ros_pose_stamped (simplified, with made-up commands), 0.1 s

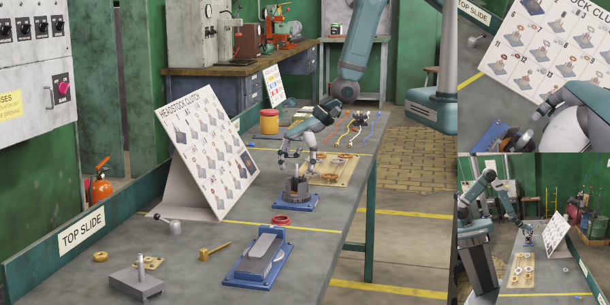R 110 501 97, -22 11 -97, 45 90 0, 39, tips 16 10 125, 15 84 126, 6 44 74. Base. Camera -1414 890 543, 96 -13 -25, -14 -99 -2
pose: {position: {x: 0.1098, y: 0.5005, z: 0.0974}, orientation: {x: -0.227, y: -0.966, z: -0.029, w: 0.118}}
gripper: {position: 0.0391}
thumb: {thumb_x: 0.0157, thumb_y: 0.0097, thumb_z: 0.1245}
index: {index_x: 0.0154, index_y: 0.0839, index_z: 0.1256}
middle: {middle_x: 0.0063, middle_y: 0.0437, middle_z: 0.0740}
base: {forward: 0.0000, left: 0.0000, turn_left: 0.000}

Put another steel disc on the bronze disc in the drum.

pose: {position: {x: 0.1148, y: 0.4969, z: 0.0961}, orientation: {x: -0.227, y: -0.967, z: -0.028, w: 0.114}}
gripper: {position: 0.0410}
thumb: {thumb_x: 0.0157, thumb_y: 0.0062, thumb_z: 0.1245}
index: {index_x: 0.0155, index_y: 0.0874, index_z: 0.1256}
middle: {middle_x: 0.0063, middle_y: 0.0436, middle_z: 0.0736}
base: {forward: -0.0001, left: 0.0000, turn_left: 0.000}
